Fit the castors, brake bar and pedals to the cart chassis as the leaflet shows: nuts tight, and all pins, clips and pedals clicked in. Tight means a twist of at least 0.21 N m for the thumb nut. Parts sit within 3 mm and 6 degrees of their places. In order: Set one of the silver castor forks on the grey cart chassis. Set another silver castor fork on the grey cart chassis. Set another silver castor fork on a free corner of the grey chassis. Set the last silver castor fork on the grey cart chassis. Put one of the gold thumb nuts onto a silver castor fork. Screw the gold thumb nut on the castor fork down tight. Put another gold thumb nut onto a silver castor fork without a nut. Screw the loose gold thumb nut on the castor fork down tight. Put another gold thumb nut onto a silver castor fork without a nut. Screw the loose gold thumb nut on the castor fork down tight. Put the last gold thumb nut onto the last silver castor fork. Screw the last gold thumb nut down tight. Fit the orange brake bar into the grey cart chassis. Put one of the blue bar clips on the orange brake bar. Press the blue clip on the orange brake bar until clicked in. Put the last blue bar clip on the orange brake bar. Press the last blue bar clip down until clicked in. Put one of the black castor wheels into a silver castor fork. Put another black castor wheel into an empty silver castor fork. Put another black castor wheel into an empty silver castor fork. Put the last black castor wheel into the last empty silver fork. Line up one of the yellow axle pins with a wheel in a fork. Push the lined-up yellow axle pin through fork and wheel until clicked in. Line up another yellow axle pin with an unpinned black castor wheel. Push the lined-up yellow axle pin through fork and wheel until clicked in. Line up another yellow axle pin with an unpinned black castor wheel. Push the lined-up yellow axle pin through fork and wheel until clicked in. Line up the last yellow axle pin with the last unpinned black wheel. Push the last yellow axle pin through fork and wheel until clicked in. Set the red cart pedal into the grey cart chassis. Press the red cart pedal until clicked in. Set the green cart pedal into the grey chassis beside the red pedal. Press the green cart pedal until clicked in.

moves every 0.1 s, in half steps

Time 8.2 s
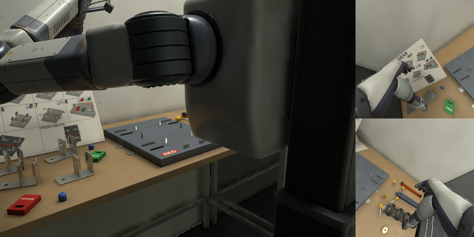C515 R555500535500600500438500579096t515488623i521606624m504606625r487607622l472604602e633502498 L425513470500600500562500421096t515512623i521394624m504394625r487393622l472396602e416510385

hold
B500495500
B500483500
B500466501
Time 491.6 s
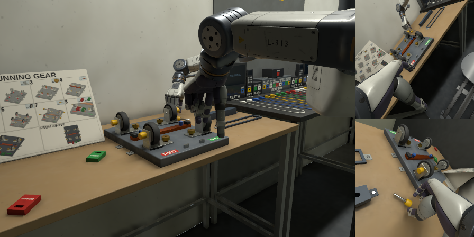C515 R504575565500600500466500406021t515522625i515572626m506544574r490541565l478539560e585505575 L522543398500600500525500403096t515512623i524394624m506394625r490460566l479461560e580502315

R496532495501500498500
R496536498e495530493
R500530500e497528496
R500520500e499518497
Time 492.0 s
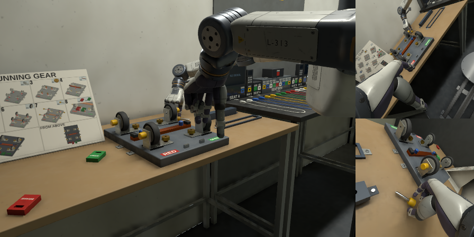C515 R504581564501600500466501406021t515522625i515572626m506544574r490541565l478539560e584510574 L522543398500600500524500403096t515512623i524394624m506394625r490460566l479461560e580502315

R500508500e498506499
R500504500e498500499
hold
hold
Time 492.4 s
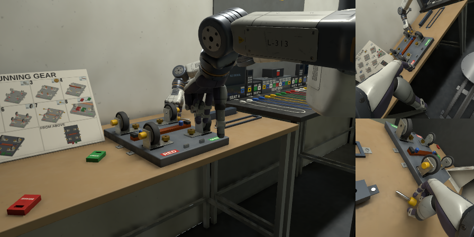C515 R503582565500600500466500406021t515522625i515572626m506544574r490541565l478539560e584510573 L522543398500600500525500403096t515512623i524394624m506394625r490460566l479461560e580502315

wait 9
Rt500506500i500494500
hold
Rt500506500i500494500
Rt500505500i500494500
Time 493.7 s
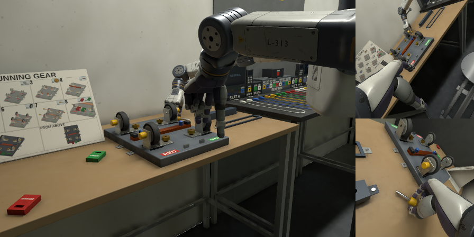C515 R503582565500600500466501406013t515527625i516567626m506544574r490541565l478539560e584510573 L522543398500600500525500403096t515512623i524394624m506394625r490460566l479461560e580502315

Rt500505500i500494500
Rt500505500i500494500
Rt500503499i500496499
Rt500509497i501490497m500500499r500500499l501500499
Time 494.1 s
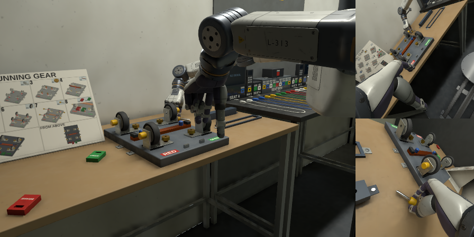C515 R503582564500600500466500406009t515530625i515563626m506544574r490541565l478539560e584510573 L522543398500600500525500403096t515512623i524394624m506394625r490460566l479461560e580502315

Rt501515495i502484494m500500497r500500497l501500497
Rt502518494i503483494
R500494500t502519494i503482494m500500497r500500497
R501474498i503483494m500500497r500500497l501501497
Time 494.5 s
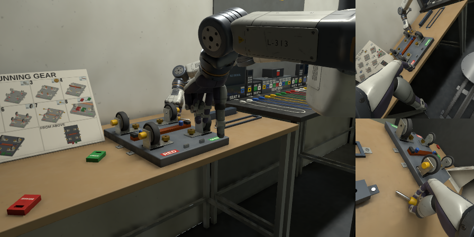C515 R503582565500600500466501406007t515531624i515562625m507544571r490541562l479539557e584510574 L522543398500600500525500403096t515512623i524394624m506394625r490460566l479461560e580502315

R504450493500506500500m500500497
R517428477500526500500m500500497r500500497
R533420459498548499500t502518494m500500497r500501497l500500498e588434551
R547426441498566499500
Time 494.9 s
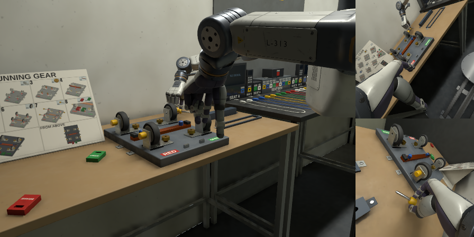C515 R506570561501600501452501412007t515531624i516562626m507544567r490541559l479540554e593502580 L522543398500600500525500403096t515512623i524394624m506394625r490460566l479461560e580502315

R552440432498574499500m500500497r500501498l500500498
R548458431498572499500e580436524
R543466437496564500500m500500497r500501498l500501499e556434509
R540474442496560500500e544442503
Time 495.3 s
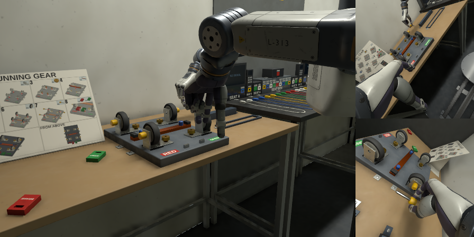C515 R515561548501600500417501444007t515531624i516562626m507544564r490542557l479540552e609489585 L523543398500600500525500403096t515512623i524394624m506394625r490460566l479461560e581502315

R540478446496556498500e535464503
R539480448496556498500m500501499r500501499l500501499e525488504
R537482447498558499500e515508506
R539484444498562499500e503520504
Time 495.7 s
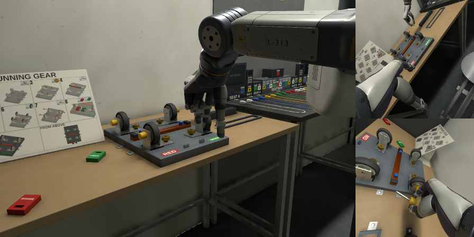C515 R523557538501600497402501478007t515531624i516562626m507545563r490543556l478542551e615485586 L522543398500600500525500403096t515512623i524394624m506394625r490460566l479461560e580502315

R543486441500566500500e485514499
R545486436498574499500
R549490429497580501500
R553496426497584501500
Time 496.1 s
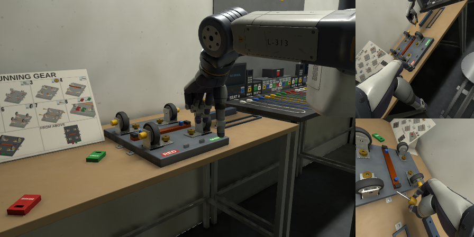C515 R532554525500600496403501525007t515531624i516562626m507545562r490543556l478542551e608486584 L523543399500600500525500403096t515512623i524394624m506394625r490460566l479461560e580502315

R554506424500584500500e374472438
R553524426500580500500e362478420
R548542431500574500500
R534554453498552499500
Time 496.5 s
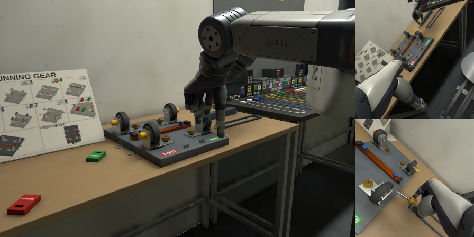C515 R542558511496600497429500571007t515531624i516562626m507545562r490543556l478542551e584483571 L522543398500600500524500403096t515512623i524394624m506394625r490460566l479461560e580502315

R518554475499528497500
R506538497
R502520501501502498500
R500508500
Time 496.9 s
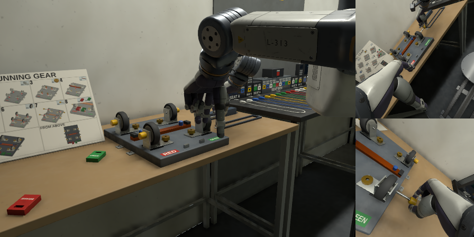C515 R545565509497600497439500579007t515531624i516562626m507545562r490543556l478542551e576488566 L522543399500600500524500403096t515512623i524394624m506394625r490460566l479461560e580502315

hold
hold
hold
hold
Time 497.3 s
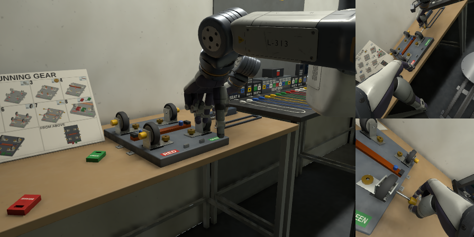C515 R545566508497600497439500579007t515531624i516562626m507545562r490543556l478542551e576488565 L522543398500600500525500403096t515512623i524394624m506394625r490460566l479461560e580502315

hold
hold
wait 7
R501500498500502500500
R501502498500504500500
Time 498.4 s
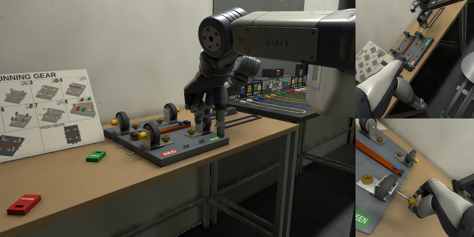C515 R545566508497600497439500579007t515531624i516562626m507545562r490543556l478542551e576488565 L522543398500600500525500403096t515512623i524394624m506394625r490460566l479461560e580502315

R502502496500504500500
R502502496500504500500
R499502497
R496502495
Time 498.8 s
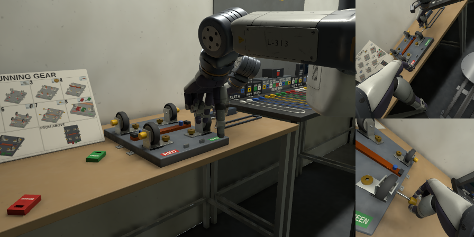C515 R545566508497600497441500581007t515531624i516562626m507545562r490543556l478542551e574489564 L522543398500600500525500403096t515512623i524394624m506394625r490460566l479461560e580502315

R494500494
R494500494
R493500496
R493500496
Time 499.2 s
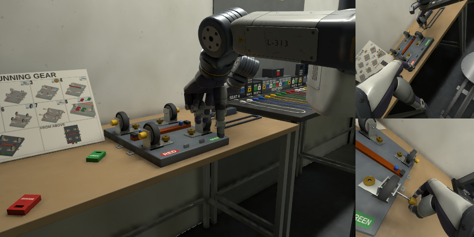C515 R543566507497600497441500581007t515531624i516562626m507545562r490543556l478542551e574489563 L522543398500600500525500403096t515512623i524394624m506394625r490460566l479461560e580502315

R494500494
R492500494
R492500494
R490500493
